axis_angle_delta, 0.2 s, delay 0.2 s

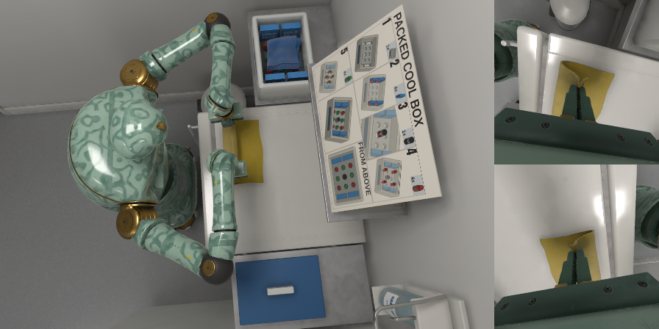R 436 -93 86, 13 0 -99, -99 -4 -13, 4. L 431 105 85, 12 2 -99, 99 3 12, 4. Base. Camera 470 -306 1277, 1 21 -98, 100 -5 0

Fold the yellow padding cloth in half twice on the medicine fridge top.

right position: 2.2 -0.1 -1.7; rotation: 0.03 -1.00 -0.01 8.1; gripper: 0.0
left position: 2.5 -0.1 -1.7; rotation: 0.02 -1.00 0.01 7.9; gripper: 0.1
